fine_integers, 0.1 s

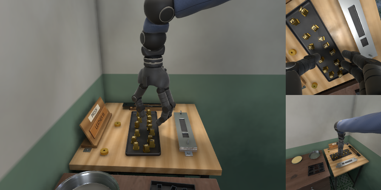R 879 -184 83, 0 0 -100, -100 -3 0, 55, tips 0 -46 177, 15 31 178, -15 31 178. Base. Camera 529 341 406, 56 -75 -36, -80 -60 -1
87933,-18387,8260,22578,-21810,-30,5484,0,-4604,17709,1517,3115,17840,-1517,3146,17840,0,0,0

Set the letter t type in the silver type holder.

88043,-17837,7516,23997,-20250,-56,3315,0,-3353,17709,1517,2185,17840,-1517,1941,17841,-7,8,1
